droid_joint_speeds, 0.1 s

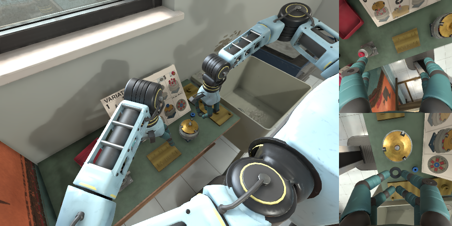R joints 101 18 -106 109 -83 75 -89, 373 -3 134, -1 -1 -100, 100 -6 -1, 19, tips 19 -18 131, 19 18 131, -19 8 128, -19 -8 128. L joints 82 81 -75 135 -86 96 -54, 344 277 196, 0 0 -100, -30 -95 0, 112, tips 19 67 131, 19 -66 131, -19 -66 131, -19 66 131. Torso joints 653. Base. Camera 99 391 684, 50 -38 -78, -59 -80 1

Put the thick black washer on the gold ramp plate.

[-0.13, -0.30, 0.00, -0.35, -0.03, -0.02, -0.14, 0.96, 0.000, -0.012, 0.012, 0.000, 0.010, 0.010, 0.000, 0.014, 0.013, 0.000, -0.014, 0.013, 0.00, -0.01, 0.00, 0.00, 0.00, 0.01, 0.01, 0.00, 0.000, 0.000, 0.000, 0.000, 0.000, 0.000, 0.000, 0.000, 0.000, 0.000, 0.000, 0.000, 0.000, 0.000, 0.000, 0.00]
